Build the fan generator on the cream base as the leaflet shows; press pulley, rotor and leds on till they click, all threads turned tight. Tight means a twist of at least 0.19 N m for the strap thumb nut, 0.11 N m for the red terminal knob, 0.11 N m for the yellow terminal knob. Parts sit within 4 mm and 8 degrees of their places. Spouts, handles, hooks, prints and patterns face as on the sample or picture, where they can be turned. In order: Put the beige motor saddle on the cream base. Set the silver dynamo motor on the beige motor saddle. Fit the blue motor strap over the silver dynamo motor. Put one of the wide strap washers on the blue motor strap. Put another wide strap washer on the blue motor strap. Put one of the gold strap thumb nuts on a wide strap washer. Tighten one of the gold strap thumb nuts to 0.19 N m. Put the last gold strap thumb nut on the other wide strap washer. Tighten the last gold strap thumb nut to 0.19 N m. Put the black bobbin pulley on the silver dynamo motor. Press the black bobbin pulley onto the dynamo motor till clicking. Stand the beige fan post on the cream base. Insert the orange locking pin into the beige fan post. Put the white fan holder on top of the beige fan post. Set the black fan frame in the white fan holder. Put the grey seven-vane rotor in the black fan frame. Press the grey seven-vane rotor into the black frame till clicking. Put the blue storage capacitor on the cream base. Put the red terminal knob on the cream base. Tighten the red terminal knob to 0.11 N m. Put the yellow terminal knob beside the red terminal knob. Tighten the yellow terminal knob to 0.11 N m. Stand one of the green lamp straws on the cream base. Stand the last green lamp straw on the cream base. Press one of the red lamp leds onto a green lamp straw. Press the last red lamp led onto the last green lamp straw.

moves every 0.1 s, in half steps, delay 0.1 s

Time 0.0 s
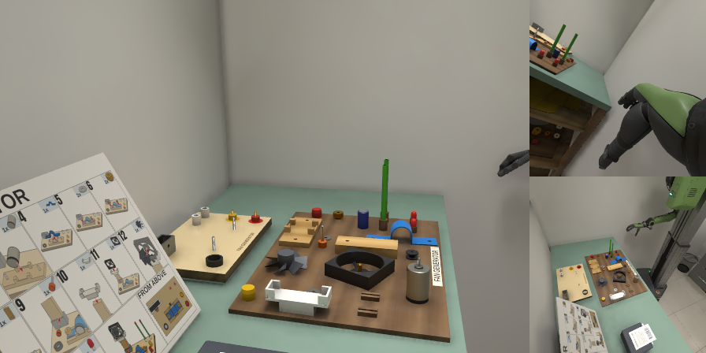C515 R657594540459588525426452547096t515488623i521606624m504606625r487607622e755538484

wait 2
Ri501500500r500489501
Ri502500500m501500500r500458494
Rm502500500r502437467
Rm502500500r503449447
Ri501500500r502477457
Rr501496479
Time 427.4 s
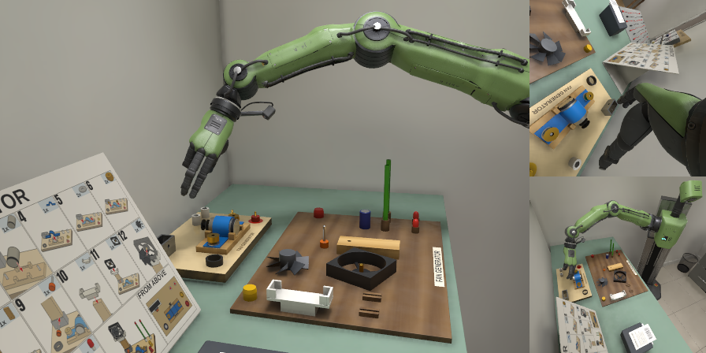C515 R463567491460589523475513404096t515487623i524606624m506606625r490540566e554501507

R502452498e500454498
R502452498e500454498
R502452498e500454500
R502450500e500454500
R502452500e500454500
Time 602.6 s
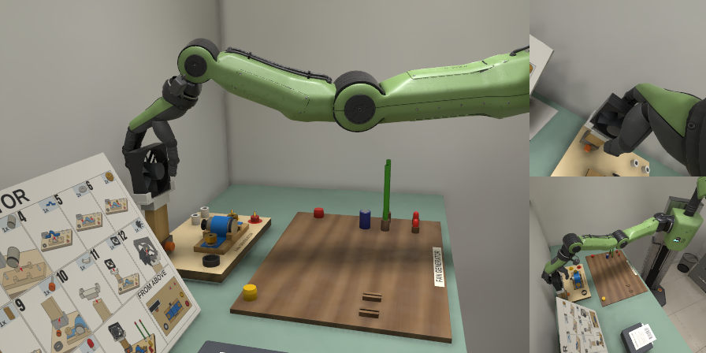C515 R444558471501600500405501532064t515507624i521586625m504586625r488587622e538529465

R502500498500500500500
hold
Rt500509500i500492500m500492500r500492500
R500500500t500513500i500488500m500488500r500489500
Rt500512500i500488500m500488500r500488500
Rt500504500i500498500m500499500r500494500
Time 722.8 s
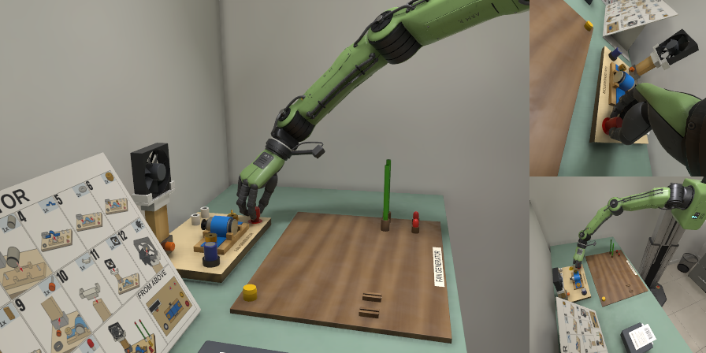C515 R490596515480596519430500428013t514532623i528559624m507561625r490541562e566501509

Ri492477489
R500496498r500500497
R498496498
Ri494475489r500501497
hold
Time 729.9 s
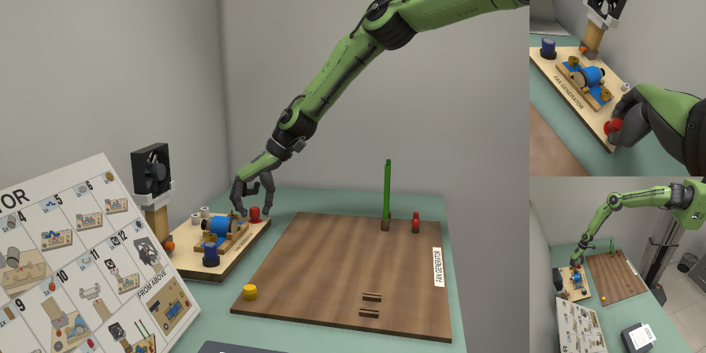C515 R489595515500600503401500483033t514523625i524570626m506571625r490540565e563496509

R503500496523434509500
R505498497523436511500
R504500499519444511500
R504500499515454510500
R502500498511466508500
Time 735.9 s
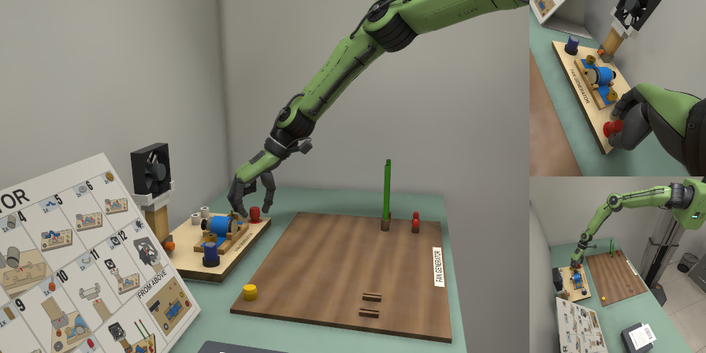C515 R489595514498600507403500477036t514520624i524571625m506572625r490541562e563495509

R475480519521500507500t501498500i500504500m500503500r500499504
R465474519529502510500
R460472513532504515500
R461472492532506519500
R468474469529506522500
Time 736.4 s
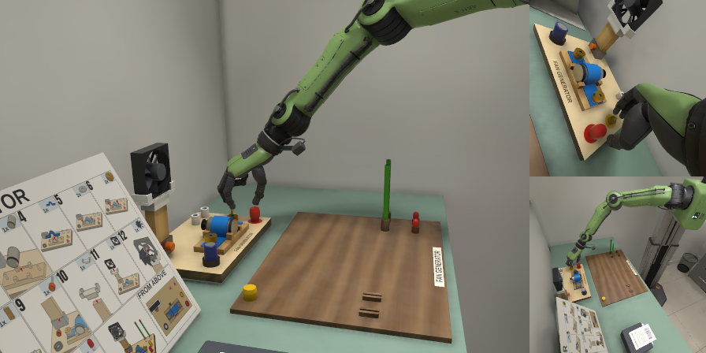C515 R480589518488595530402495479041t515519624i524575625m506575625r490540566e558490506

R481478445523508523500
R496480429519510525500
R509482421517512523500
R518482416515514520500
R523486410512518516500
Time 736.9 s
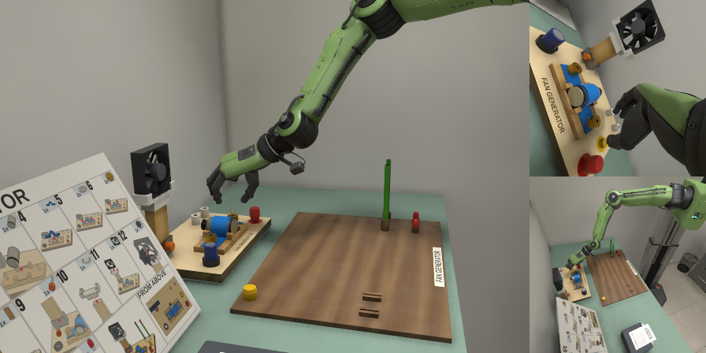C515 R478584503475585547403480485041t515519624i524575625m506575625r490540566e557491504

R524486402507524511500
R519490396493526505500
R513492393484524502500
R509494392476520501500
R509492392472518500500
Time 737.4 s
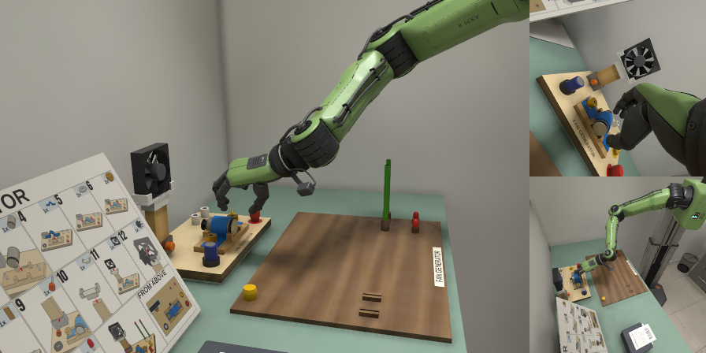C515 R483582477480585549404473506041t515519624i524575625m506575625r490540566e564515499

R509492392472516498500
R509496394475510494500
R509504394479504489500
R509516396482498485500
R509532404489488480500
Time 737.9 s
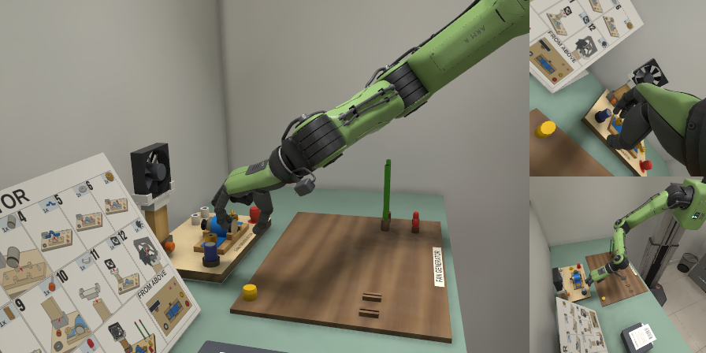C515 R485581448488594531404481521041t515519624i524575625m506575625r490540566e564532482

R510542417495482479500
R509542437499480482500
R508536457500484486500
R505520480
R503508494500496498500
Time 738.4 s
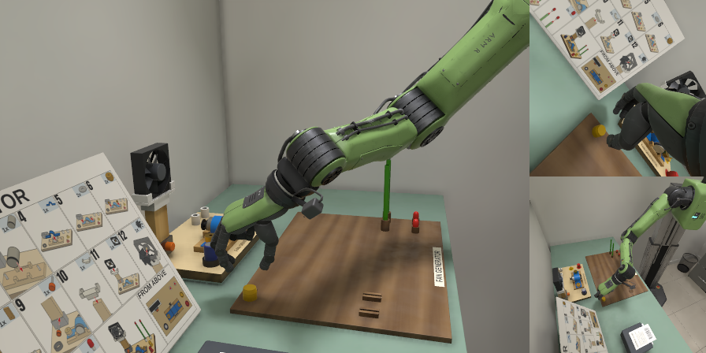C515 R488591431499596527400497508041t515519624i524575625m506575625r490540566e566539469

hold
hold
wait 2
R500500502
hold
hold
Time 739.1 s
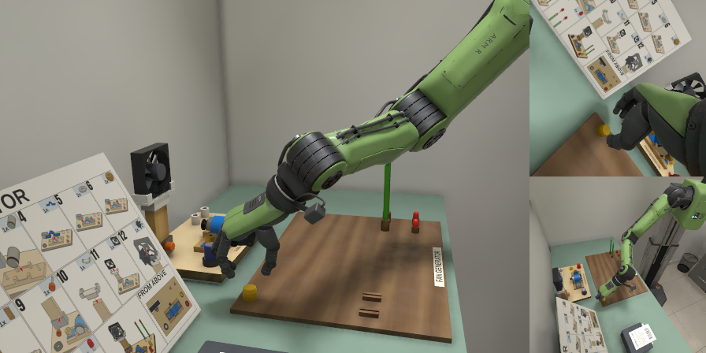C515 R488591431499596527400497507041t515519624i524575625m506575625r490540566e566539469

hold
hold
R500496500
R500492500e500490498
R500492500
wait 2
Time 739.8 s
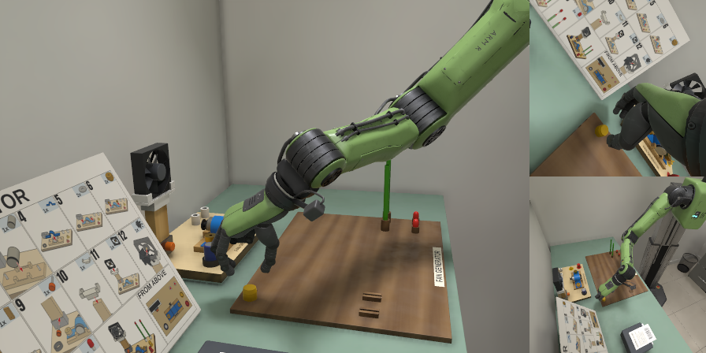C515 R488590431499596527400497507041t515519624i524575625m506575625r490540566e566538469

hold
R500512502
R502524502498500498500
R501534504498500498500
R500536502496498497500
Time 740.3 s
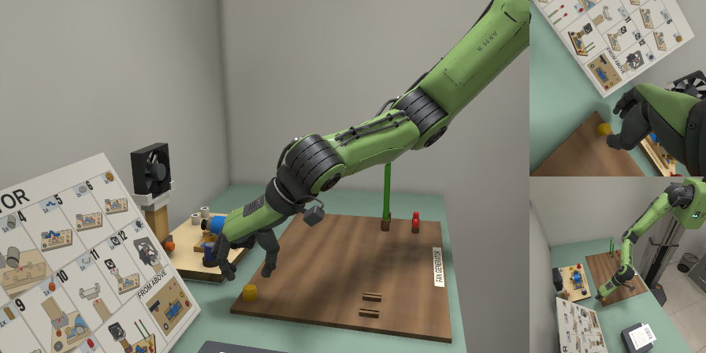C515 R488595432500597526400498507041t515519624i524575625m506575625r490540566e567539468

R499534504
R501528504498500498500
R502522502498500498500
R500516500
R500510500
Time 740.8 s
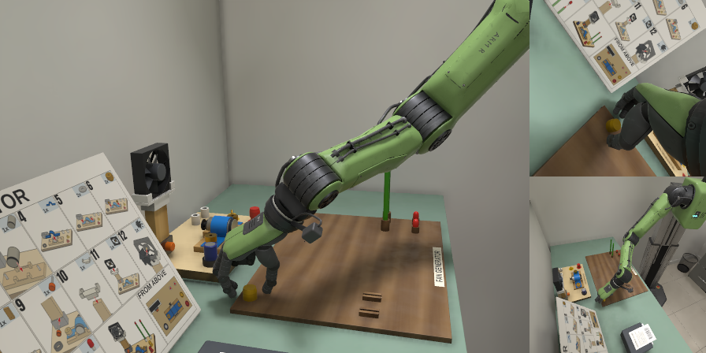C515 R488602433502597525400500506041t515519624i524575625m506575625r490540566e568540467

hold
hold
Rt500504500i500496500m500497500
Rt500505500m500496500
Ri500496500
Rt500504500i500496500m500496500
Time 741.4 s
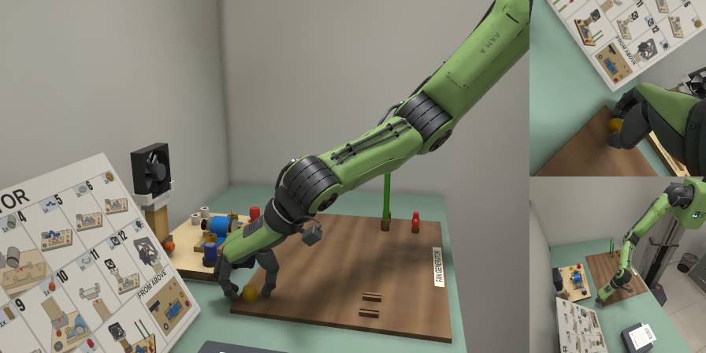C515 R488602433502597524400500506034t515523624i524572625m506572625r490540566e568540467

Rt500503500i500498500m500496500
Rt500503500i500501500m500496500
Rt500503501i500501500m500496501
Rt500503500m500496500
Rt500504500m500496500
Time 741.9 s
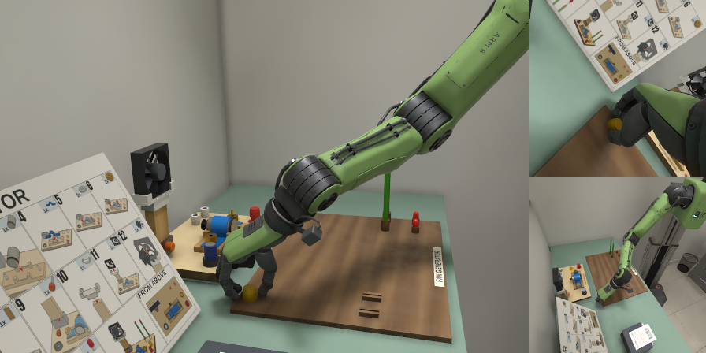C515 R488602433502597524400500506027t515527625i524572625m506566625r490540566e568540467

Rt500505500m500495500
Rm500495500
Rt500502499i499498499m500499499
Rt500507497i499495499m500497498r500500498
Rt501513496i499493499m500494497r500500497
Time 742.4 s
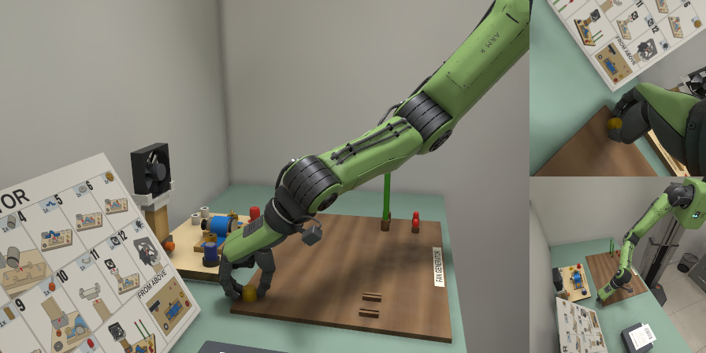C515 R488602433502597524400500506023t516530624i524571625m506564625r490540565e568540467

Rt501513496i499492499m500493497
Rt500512496m500492496r500500497
Rm499490496r500500497
Rt499511497i500494499m499489496
Rr500500497
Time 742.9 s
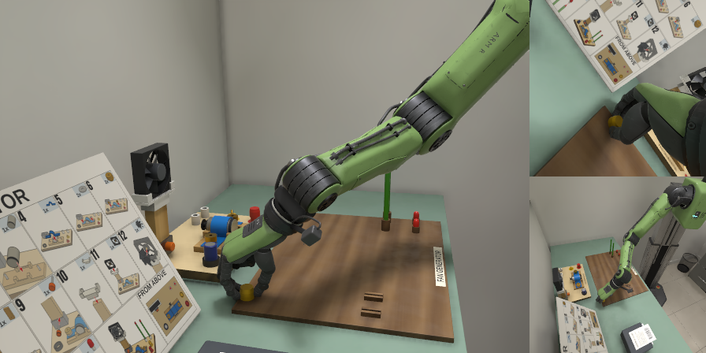C515 R488602433502597524400500506017t517534623i523567625m506563625r490540561e568540467

R500496500t498508498i500498499m500493497
R500474500502506500500t498508498i500499500m500494498r500501497
R498446500504512503500
R498422498505512505500i500499500
R500414498507508505500t499509497i500498499m500492497r500501499
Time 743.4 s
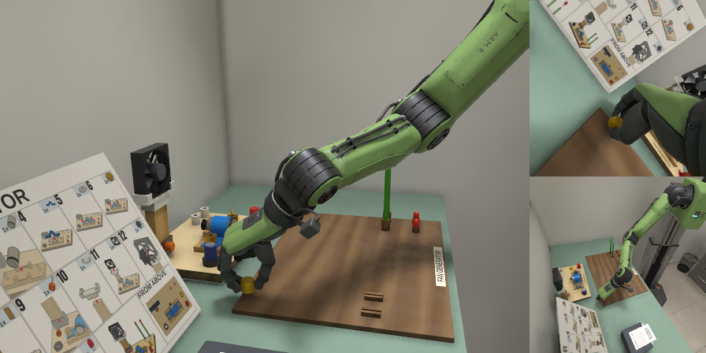C515 R488595433502597526401499511017t515532624i523567625m506563625r490541557e566538468

R502422498507504505500t499510497i500497499m500491497
R502438500505502505500t499512496r500501499
R502464500t499510497i500498500r500501499
Rt499509498m500492497
hold
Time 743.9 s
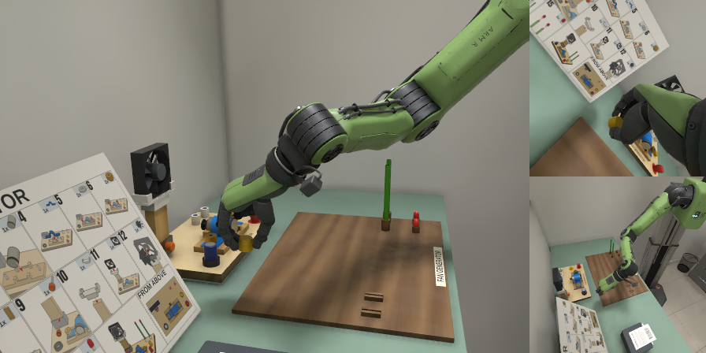C515 R488579433499595530401494514017t515533624i524566625m506563625r490543556e563535470

hold
B500500499
B500500489
B500500471
R500500502500500500500 B500500453
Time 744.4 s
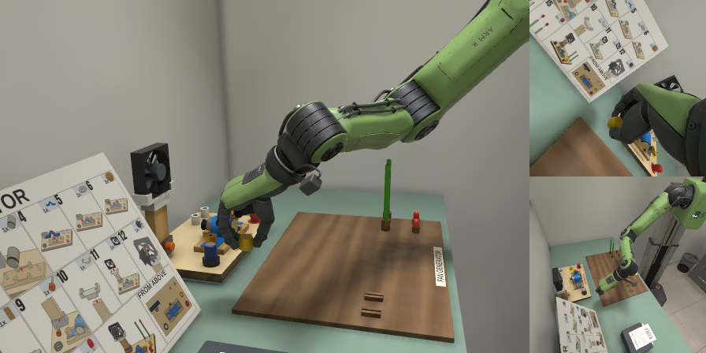C515 R488579436499595530401495516017t515532624i524566625m506563625r490543556e565535473

R499500506 B500500442
B500500442
R502500500 B500500452
B500500469
hold
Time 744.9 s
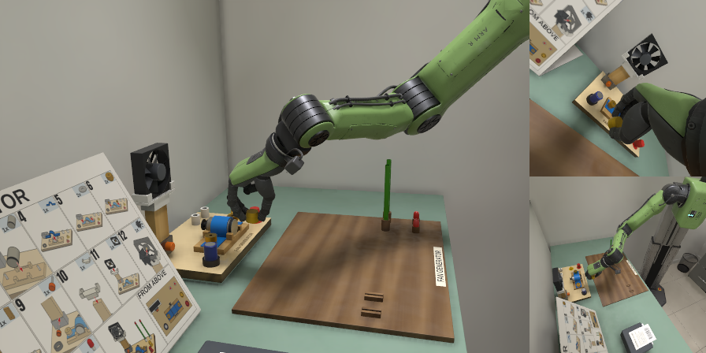C515 R491580470505595530406494534017t515532624i524566625m506563625r490543556e573535490

R499498496
hold
hold
R502500500
hold
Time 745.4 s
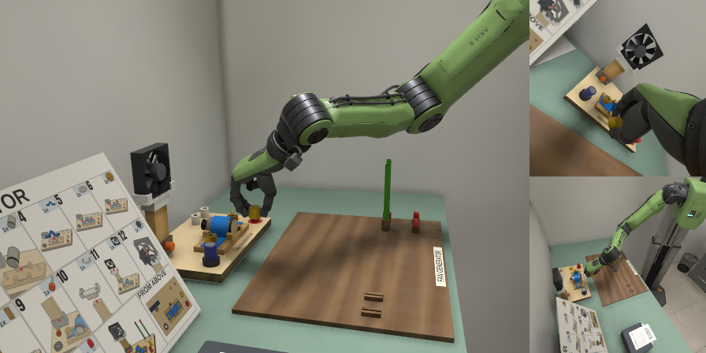C515 R491579469505595530406495534017t515532624i524566625m506563625r490543556e573535490

hold
hold
R481494522500510500500
R459488545502520502500
R444482565502528502500
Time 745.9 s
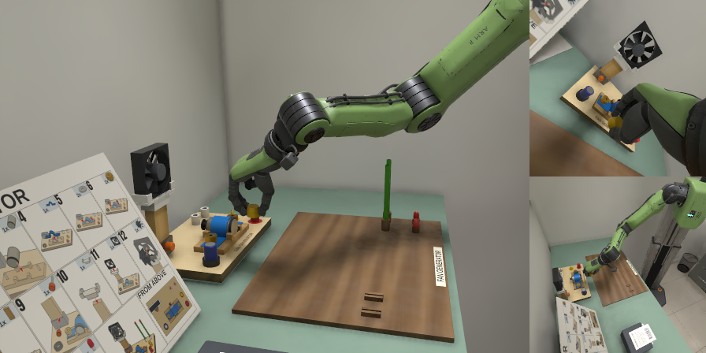C515 R488578474507595530409494540017t515532624i524566625m506563625r490543556e570533489

R443480575500534502500t499510497m500491496
R448476584499536504500t499511497m500490496
R456474587497538504500t499513495i500497499m500490495
R468474586498538502500t499515495m499489495
R476476583496536501500
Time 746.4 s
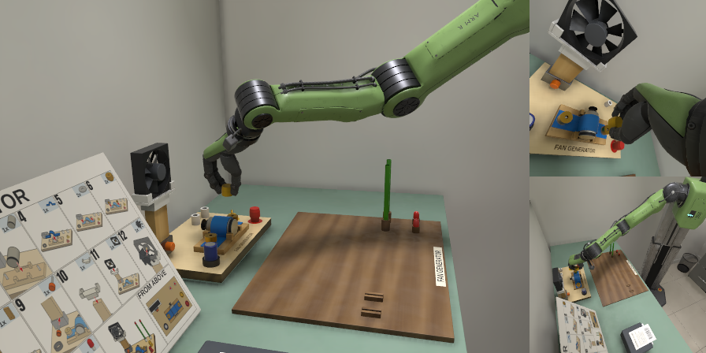C515 R475573494514596525426494567016t515533624i524566625m506562625r490543556e559524485

R487478581496536501500
R495480578494536501500
R504482573494534499500
R509486566494532499500
R513490550494528499500
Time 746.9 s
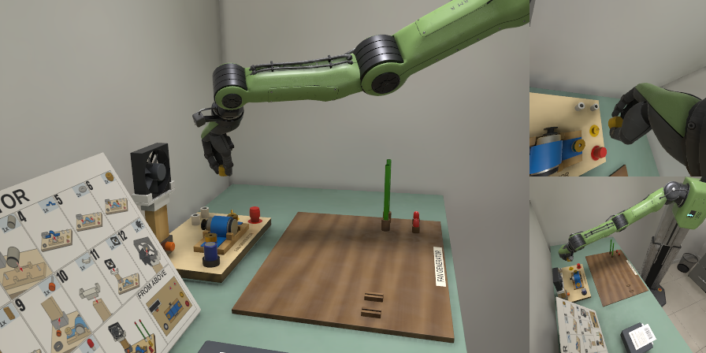C515 R474569513521597514451498587016t515533624i524566625m505562625r490543556e551513484

R513494538494522499500
R509496519
hold
hold
hold
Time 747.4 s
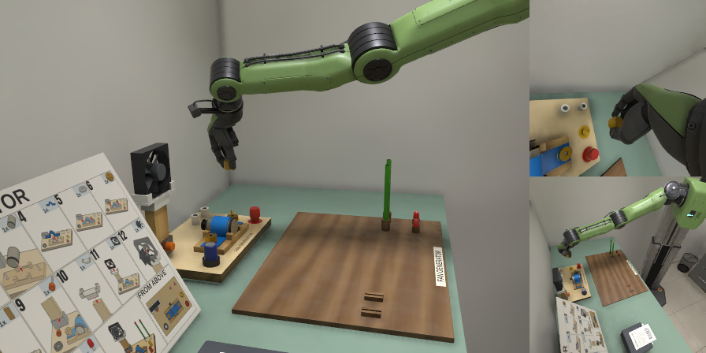C515 R476568518523597509460501592016t515533624i524566625m505562625r490543556e549509484

R500504500
R500516500500500500500e500516500
R500532500e500534500
R500546498e500546500
R498554500e500548498
R500556500e500548498
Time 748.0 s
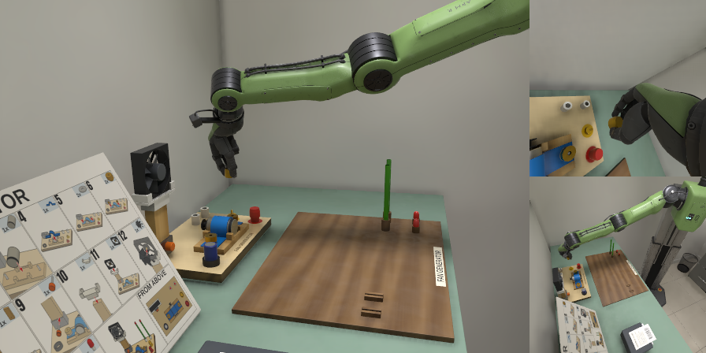C515 R476577518522597509460501591016t515533624i524566625m505562625r490543556e549517484

R500550500e500548500
R500546500e500546500
R500544500e500546500
R500536500e500544502
R498522500e500530502
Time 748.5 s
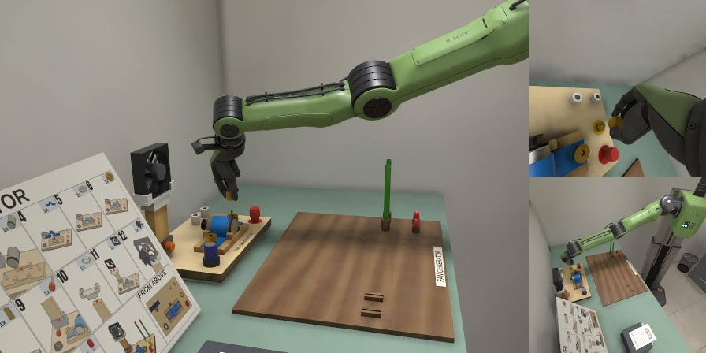C515 R476589518523597509460501592016t515533624i524566625m505562625r490543556e549530484

hold
hold
R502498498
hold
hold
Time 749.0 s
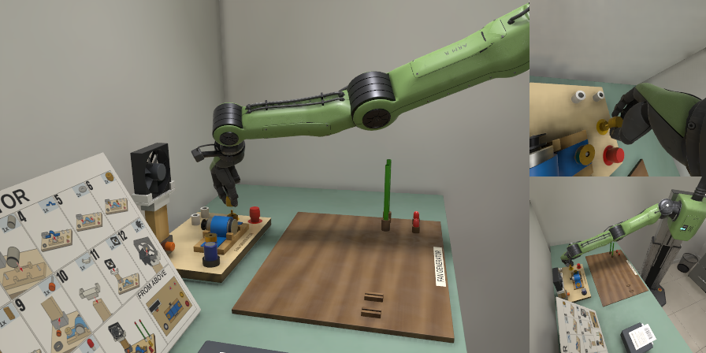C515 R476590518522597509460501592016t515533624i524566625m505562625r490543556e549531484

R500506502
R500508502498502502500
R502510502
R500510502498502502500
hold
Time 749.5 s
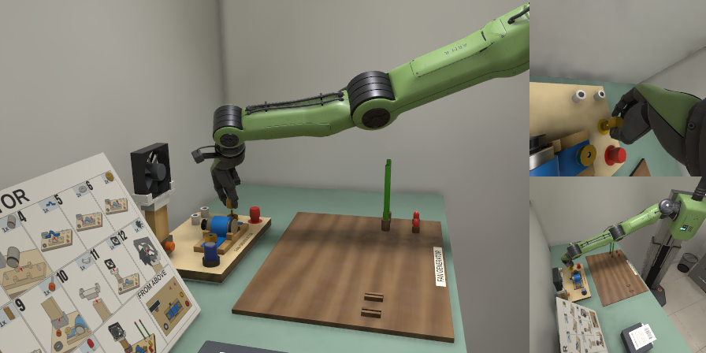C515 R476592519522597508461502592016t515533624i524566625m505562625r490543556e549531483

hold
hold
R500504500
R502508500502498500500
R502510500
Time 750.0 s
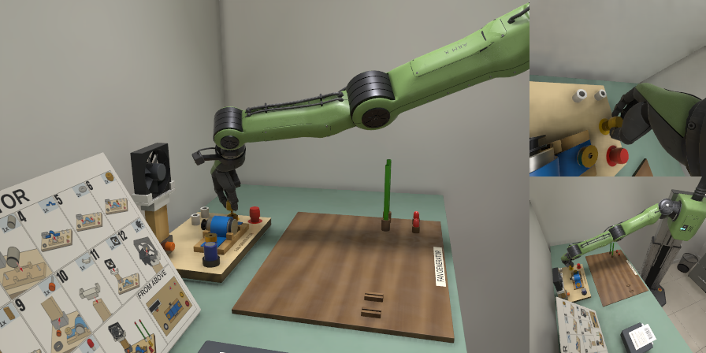C515 R476593519521597508460501592016t515533624i524566625m505562625r490543556e549531483

R500510500500498500500
R500510500500498500500t499511497i499498500
R500508500500496500500t499508498i499499500m501491496
R500506500
hold
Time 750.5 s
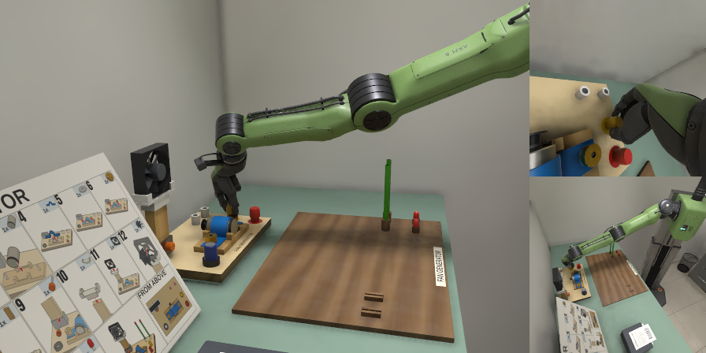C515 R476595519521597508458501591017t515532624i523566625m506562625r490543556e549532483

Rt499511497
hold
Rt500508498m499493498
Rt500503499m500498499
R500500500t500499500i500501500m500501500
Rt500498500i500503500m501502500
Rt500497500i500504500m500503500
Rt500496500i500505500m500504500
Rt500494500i500503500m500506500r500498504
Ri501500500m500505500r500497506
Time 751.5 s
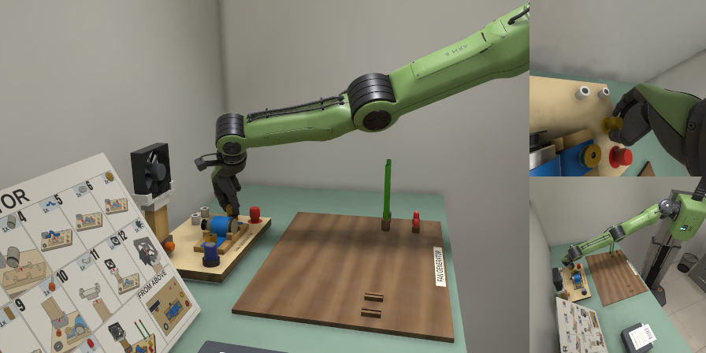C515 R476595519521597508458501591029t515525624i523571625m507568625r490542558e549532483

Rr500498508
hold
Rr500500504
hold
Rr500500502
hold
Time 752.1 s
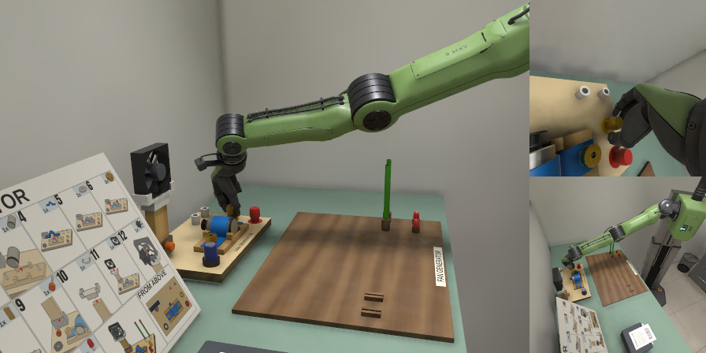C515 R476595519521597508458501591031t514524624i524570625m507570625r490540566e549532483

hold
R498498502502492498500
R496496501507482495500
R496496499509472491500
R498500498510466485500
R499502496513458482500
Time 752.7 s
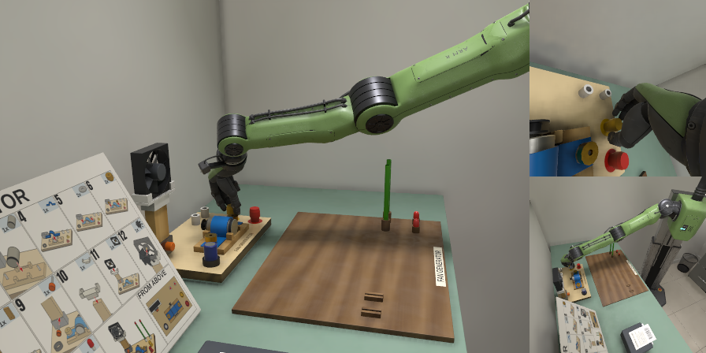C515 R476595520525595518443500582031t514524624i524570625m507570625r490540566e551534485

R497502494517452480500
R499502494519454482500
R501500494516462486500
R501500496514470490500
R501500496509478493500t501503500i500497500m500496500
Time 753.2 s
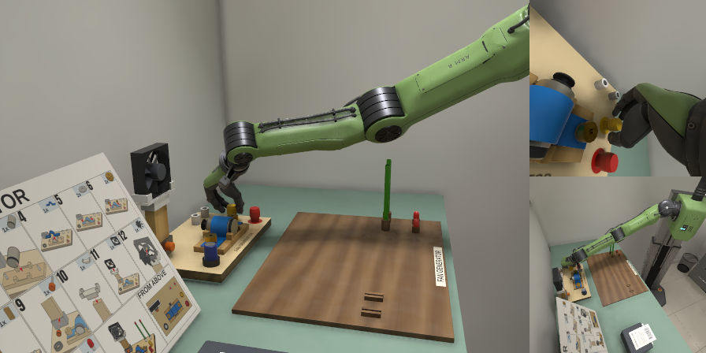C515 R475595519527586542416500554031t514524624i524570625m507570625r490540566e556540489

R500502498505488497500t501504500
Ri500496500m500496500
Rt500503500i500496500m500496500
R500498500498504502500t500500501m500496500
R500498500495510503500t500498500i500496500m500496500
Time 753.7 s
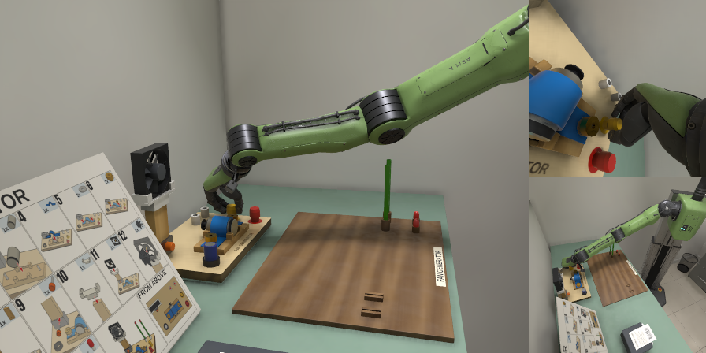C515 R475595519527586544415500552022t515527624i524564625m507564625r490540566e557540490

R500498502493516505500i500496500m500495500
R500498502489524509500
R501498504486534512500t500501500i499501500m499500500
R503498505481544518500t501509498i499498499m499497498r500500499
R503498506481554522500t501516496i499495498m499494497r500500497
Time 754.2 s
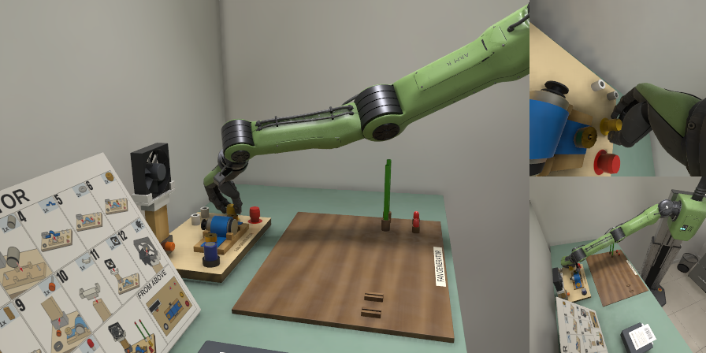C515 R475595519528592527431499572020t515527624i524563625m506562625r490540566e553537486

R503498506480560525500t501516496i499493498m500493497
R505496505484562528500m500493497r500500497
R505496505488562531500i499493498m500493497r500500497
R505498505492562531500t502514496
R506498503494562531500t502515496r500500497
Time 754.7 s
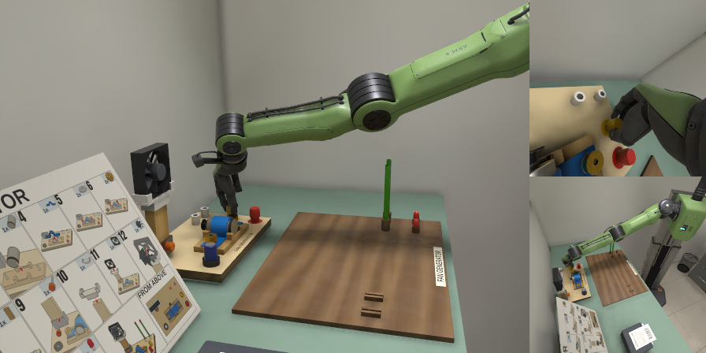C515 R476595520510599503479499598016t514529624i524561625m506561624r490540561e549531483

R506498501498562532500t503517495i498493498m500493498r500500497
R506498499501562533500
R506498497505558535500t503515496i498494498r500501497
R505500497507550533500t504517495i499492497
R505500497508540529500
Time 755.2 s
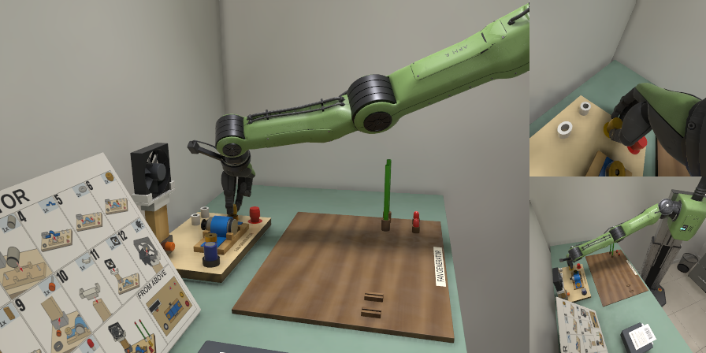C515 R476595520482598506530499595016t514530624i524561625m506561625r490541557e550534483

R504500499507530523500r500501499
R502500498506520517500t504514496i498494498m499493498r500502499
R500500498503510510500t504516495i498493497m499493497
R500498500501504504500t504517495i498492497
R500498500
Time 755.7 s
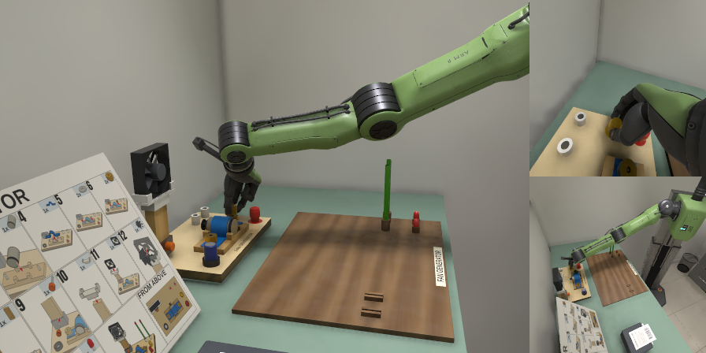C515 R476595520471595514545501589016t515529624i524561625m505561624r490543556e552537483

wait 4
R500496500
hold
hold
R500496498500500500500t502509498i499496499m500497499
R500496498498498498500t501500500i500501500m500499500
Rt500498500i500501500m500502500
R500498500t500497500i500502500m500503500
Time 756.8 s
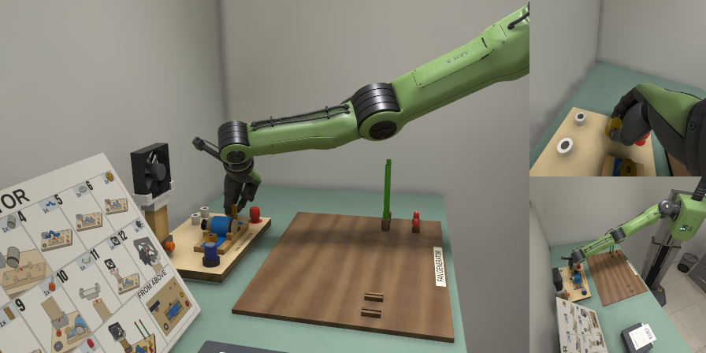C515 R476595519473595513544500590018t515528624i524563625m505561625r490543556e551536483

R500498500499494496500t500497500i500503500m500504500
R500500502495490489500t500496500i500506500m500507500r500499502
R498500502494482485500t500497500r500498506
R496498501493474481500i500504500m501505501r500497507
R496498501493464475500r500498506
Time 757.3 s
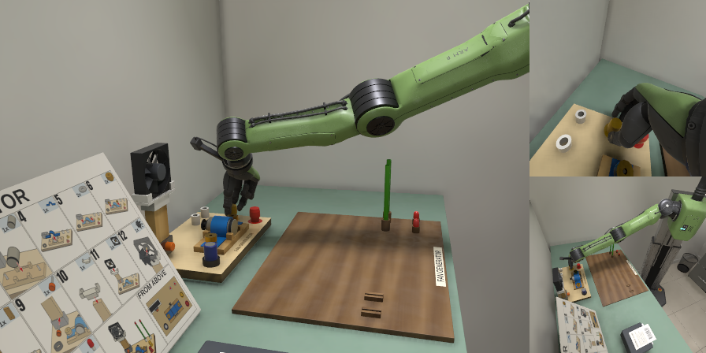C515 R476595520479598508536500593030t514523624i524569625m505569624r490541559e550534482

R496498501494454471500r500499505
R496500501497444467500r500500503
R494500499499438465500
R494500497503436466500
R494500497507434467500r500500501
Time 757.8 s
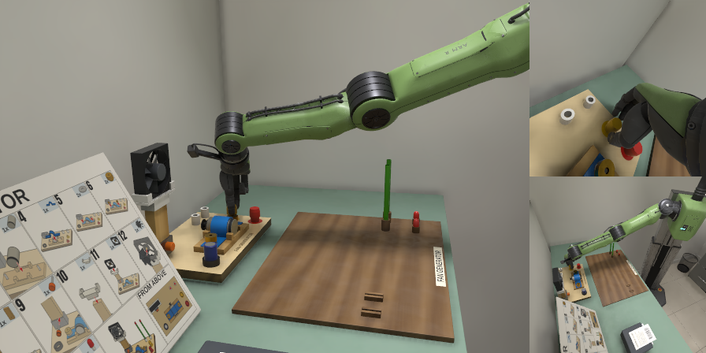C515 R476595520506600501490500600032t514523624i524570625m506570625r490540565e549531483

R494500497511432467500
R495500495515432468500
R495502493518434470500
R497504492520438473500
R499502494519448478500
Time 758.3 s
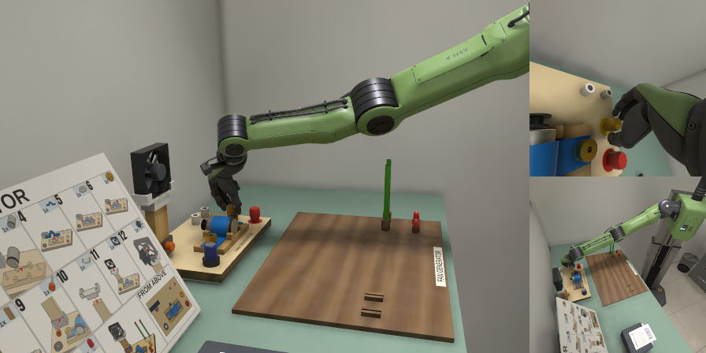C515 R476595519527593523436499577032t514523624i524570625m506570625r490540566e553536486

R499502494518456484500
R501502496514468490500
R501502496511476491500t501504500i500496500m500495500
hold
Rt500504500i500496500m500495500
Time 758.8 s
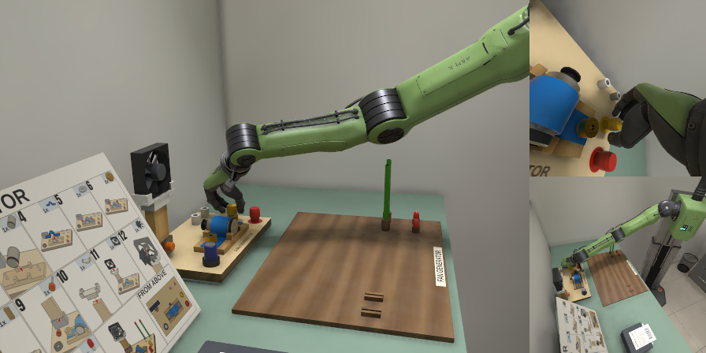C515 R476595519527585545415500552026t515526624i524567625m506567626r490540566e557540490

Rt500504500i500495500m500494500
R500500500498502502500m500495500
R500498500495508503500t500504500i500495500m500494500
R500498500493516505500t500503499i499498499m500498498
R502498502489524509500t501510497i499496498m500495497r500500498
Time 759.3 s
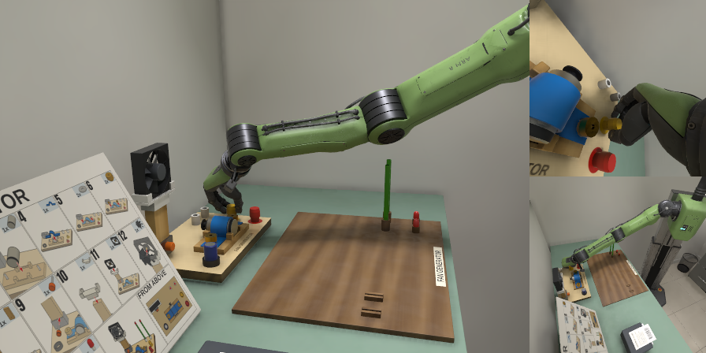C515 R475595519528587541418500557020t515528625i524563626m507562626r490540566e556540489

R501498504486534510500t502517495i498493498m499492496r500500497
R501496504482544516500t502518495i499492498
R501496504481554522500m499491497r500500497
R503496505482560528500t502517495i499491497r500500497
R503496505484562528500
